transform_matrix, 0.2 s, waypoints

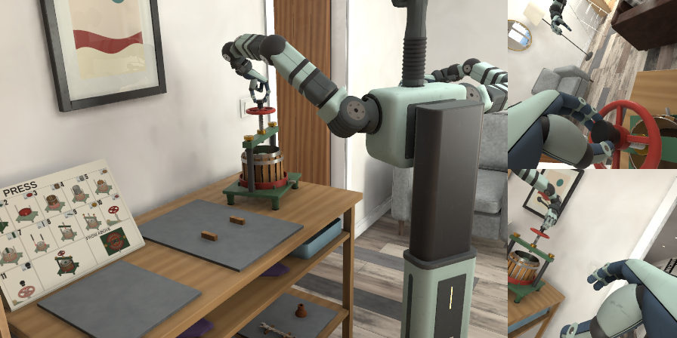R 429 -297 352, 6 66 -74, 59 58 56, 60, tips 13 3 105, 20 76 105, 5 76 105, -8 34 55. L 507 312 381, 0 1 -100, -2 100 1, 24, tips 13 -21 104, 20 -58 105, 5 -57 105, -8 -36 48. Base. Camera -1069 942 643, 89 -34 -30, -37 -93 -5
right matrix: -0.803 0.593 0.061 0.429 0.476 0.576 0.664 -0.297 0.359 0.562 -0.745 0.352; gripper: 0.060; thumb: 0.013 0.003 0.105; index: 0.020 0.076 0.105; middle: 0.005 0.076 0.105; ring: -0.008 0.034 0.055
left matrix: -1.000 -0.018 0.003 0.507 -0.018 1.000 0.012 0.312 -0.003 0.012 -1.000 0.381; gripper: 0.024; thumb: 0.013 -0.021 0.104; index: 0.020 -0.058 0.105; middle: 0.005 -0.057 0.105; ring: -0.008 -0.036 0.048
base: 0.000 0.000 0.000

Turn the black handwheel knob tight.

right matrix: -0.803 0.593 0.061 0.428 0.476 0.577 0.664 -0.296 0.358 0.562 -0.745 0.352; gripper: 0.061
left matrix: -0.942 0.335 -0.003 0.505 0.335 0.942 0.014 0.313 0.008 0.012 -1.000 0.379; gripper: 0.009; thumb: 0.014 -0.039 0.099; index: 0.019 -0.046 0.102; middle: 0.005 -0.048 0.102; ring: -0.008 -0.036 0.047
base: 0.000 0.000 0.001
